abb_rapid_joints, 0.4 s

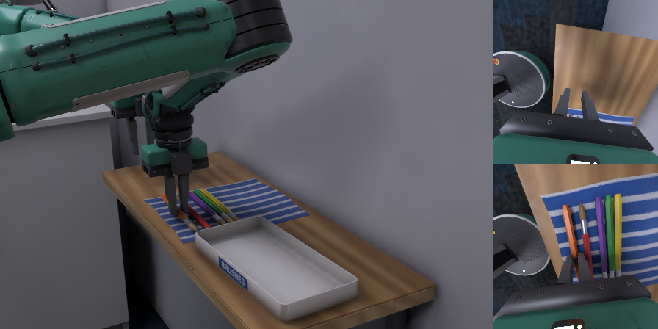R joints 100 17 -117 99 -83 65 2, 549 -23 22, 0 0 -100, 97 -24 0, 11. L joints 94 39 -100 100 91 -82 -44, 597 180 81, 0 0 -100, 97 -24 0, 23. Torso joints 546. Base. Camera -39 -978 477, 59 74 -32, 78 -63 -3
T_ROB_R: MoveAbsJ [100.3,16.8,-116.9,98.6,-83.5,65.0,2.0], vmax, fine, tool0;
T_ROB_R: g_MoveTo 10.7;
T_ROB_L: MoveAbsJ [93.6,39.2,-99.8,99.6,91.4,-82.0,-43.8], vmax, fine, tool0;
T_ROB_L: g_MoveTo 23.5;
Set_torso [545.5];
Set_base [0.0,0.0,0.0];

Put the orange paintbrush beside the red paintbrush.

T_ROB_R: MoveAbsJ [99.7,16.9,-116.7,96.0,-82.9,65.4,-0.5], vmax, fine, tool0;
T_ROB_R: g_MoveTo 8.0;
Set_base [-0.1,0.0,0.0];
